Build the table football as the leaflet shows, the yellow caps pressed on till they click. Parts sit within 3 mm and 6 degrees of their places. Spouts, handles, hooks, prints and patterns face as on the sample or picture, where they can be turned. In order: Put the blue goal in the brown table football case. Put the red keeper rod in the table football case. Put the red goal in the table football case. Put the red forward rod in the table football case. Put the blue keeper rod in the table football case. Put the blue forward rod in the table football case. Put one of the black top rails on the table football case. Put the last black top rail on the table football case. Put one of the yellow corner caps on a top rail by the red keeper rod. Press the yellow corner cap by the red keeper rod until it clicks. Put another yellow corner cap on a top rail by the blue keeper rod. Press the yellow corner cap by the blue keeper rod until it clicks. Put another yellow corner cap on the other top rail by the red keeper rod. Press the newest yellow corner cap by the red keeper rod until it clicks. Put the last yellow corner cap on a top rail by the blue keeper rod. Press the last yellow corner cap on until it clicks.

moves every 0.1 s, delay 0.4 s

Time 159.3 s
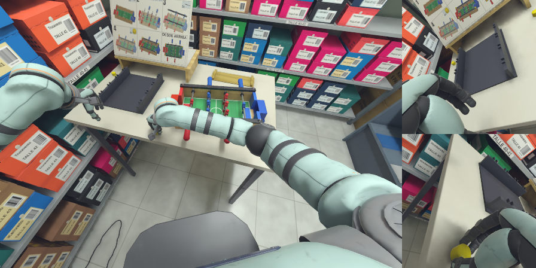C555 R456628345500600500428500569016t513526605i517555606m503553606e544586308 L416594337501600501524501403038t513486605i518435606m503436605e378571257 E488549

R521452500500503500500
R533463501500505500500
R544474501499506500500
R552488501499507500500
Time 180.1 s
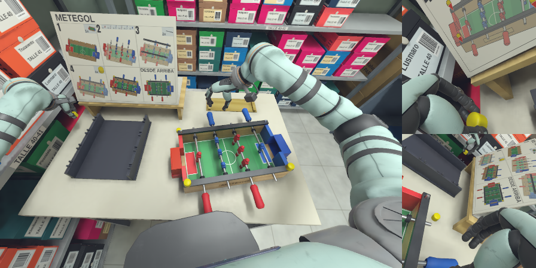C555 R515594347500600500409500541037t512515605i518564605m503564605e597573303 L376612355500600501547500412016t512478605i517449606m503449605e381576259 E488549

L552495490499507500500t500492498e506502507
L553495489499507500500
L553495489500507499500
L552495489500507499500
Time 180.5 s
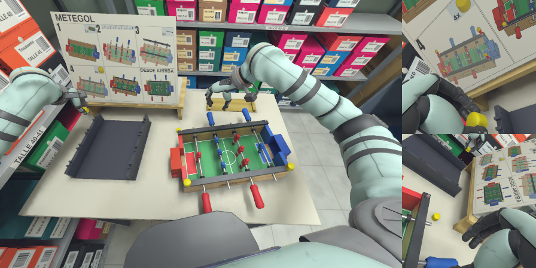C555 R515594347499600500409500541037t512515605i518564605m503564605e597573303 L397605351500600501538501408016t512477605i518449606m503449605e381577259 E488549

L552495490499507499500
L551494490499507500500
L551494490500507500500
L551494489500507499500
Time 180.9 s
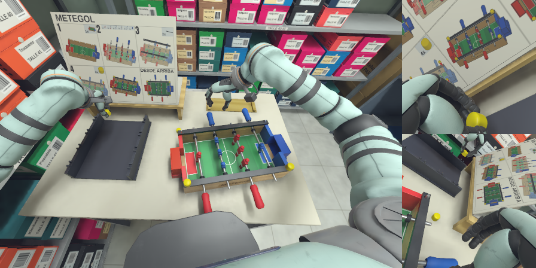C555 R515594347499600500409500541037t512515605i518564605m503564605e597573303 L417604347500600501530501404016t512477605i518449606m503449605e383578262 E488549

L551494489500507499500
L551494489500507500500
L551494489500507500500
L550494490500507499500
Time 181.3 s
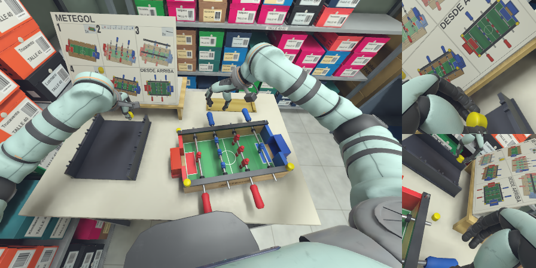C555 R515594347500600500409500541037t512515605i518564605m503564605e597573303 L440602343500600501519501402016t512477605i518449606m503449605e391580269 E488549

L549495490500507499500
L546497490500506500500
L536505492500504500500
L524514494500503499500
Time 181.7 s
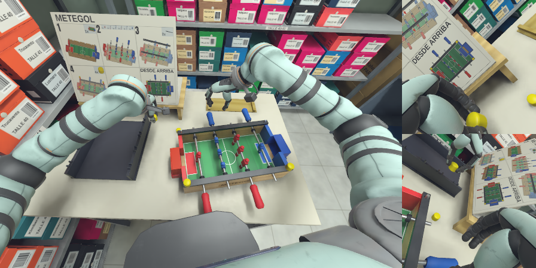C555 R515594347499600500409500541037t512515605i518564605m503564605e596573303 L463600338500600501509501400016t512477605i518449606m503449605e401580278 E488549

L512516496500502499500t501493498
L503513497t501494499i500504499
L499507498
hold
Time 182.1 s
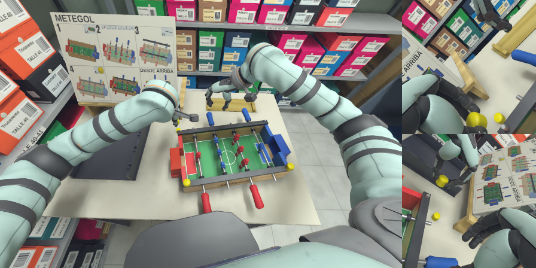C555 R515594347499600500409499541037t512515605i518564605m503564605e596573303 L482603335500600501500501400016t512477604i518449606m503449605e415582284 E488549

hold
hold
hold
hold
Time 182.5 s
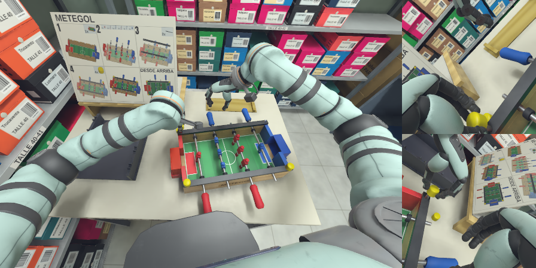C555 R515594347499600500409500541037t512515605i518564605m503564605e596573303 L483607334501600500500500400016t512478605i518449606m503449605e416584283 E488549

L497498499
hold
hold
hold
L500502498500501500500
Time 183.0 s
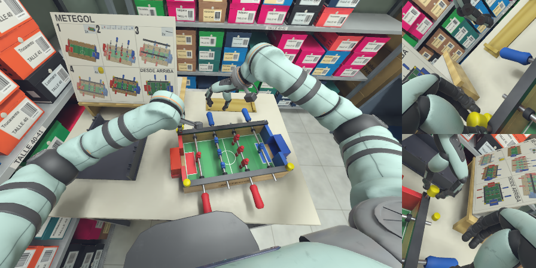C555 R515594347499600500409499541037t512515605i518564605m503564605e596573303 L483607334500600500500500400016t512477605i518449606m503449605e416584283 E488549

L500506497
L500507498
L500506498
L500505498
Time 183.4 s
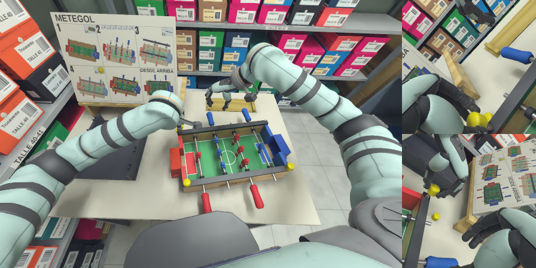C555 R515594347499600500409499541037t512515605i518564605m503564605e596573303 L482607334501600500499500400016t512477605i518449606m503449605e415584283 E488549

L500504499
hold
L499499499
hold
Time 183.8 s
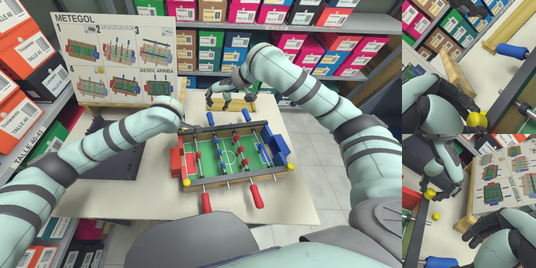C555 R515594347499600500409499541037t512515605i518564605m503564605e596573303 L483611334500600500499500400016t512477605i518449606m503449605e415586282 E488549

hold
Lt500497500i500502500m500501500
Lt499500500i500501500m500500501
Lt500501500i500499500m500499500
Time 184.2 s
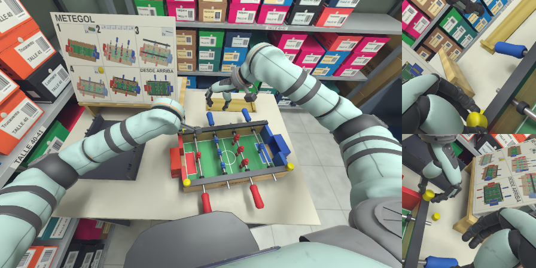C555 R515594347499600500409499541037t512515605i518564605m503564605e596573303 L483612334500600500499500400016t512478605i518449606m503449605e415586282 E488549

Lt500502500i500498500m500498500
Lt500502500i500497500m500497500
Lt500503500i500497500m500497500
Lt501504499i500492499m500493499
Lt501501499
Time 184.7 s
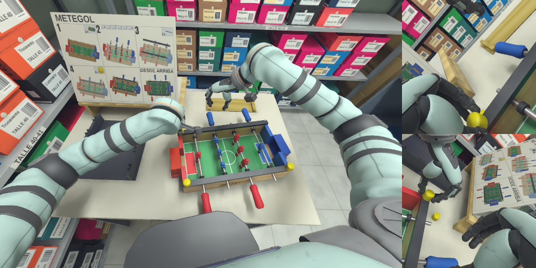C555 R515594347499600500409499541037t512515605i518564605m503564605e596573303 L483612334500600500499500400019t512479605i518448606m503448606e415586282 E488549

Lt501500500m500496500
Li499498500
L499496498i499500500
L499492497
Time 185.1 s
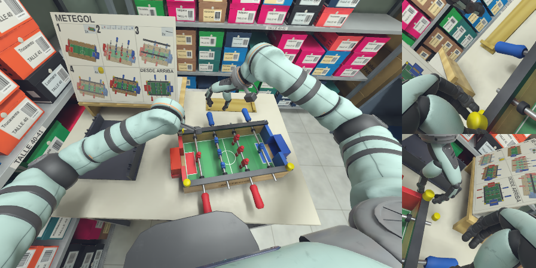C555 R515594347499600500409499541037t512515605i518564605m503564605e596573303 L483612334500600500499500400027t512482605i518443606m503443605e415586282 E488549

L500489499
L500488503
L499490508
L499495512
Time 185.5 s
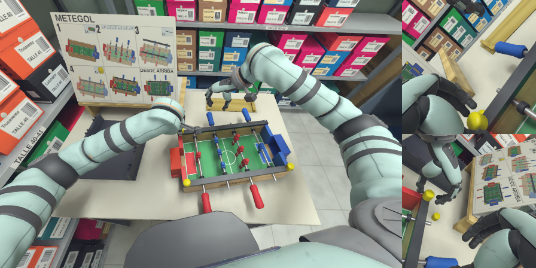C555 R515594347499600500409499541037t512515605i518564605m503564605e596573303 L483611334500600500499500400030t513482605i518439605m503440605e415586282 E488549

L500499511
L500502504500500500500
L499505499
L499509498
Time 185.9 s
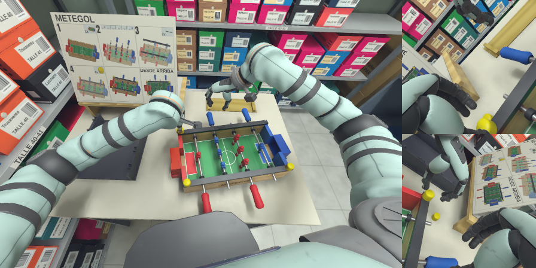C555 R515594347499600500409499541037t512515605i518564605m503564605e596573303 L483607337500600500499500400030t513482605i517440605m503440605e416583284 E488549

L499514499
L499517500
L498519500
hold
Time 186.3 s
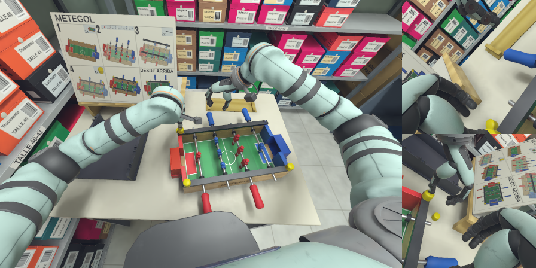C555 R515594347499600500409499541037t512515605i518564605m503564605e596573303 L483608339500600500499500400029t513482605i517440605m503440605e417584284 E488549

L499500502500500500500t500502501i500499500m501499500
L499500503500500500500t500503502
Lt500503501
Lm500499500
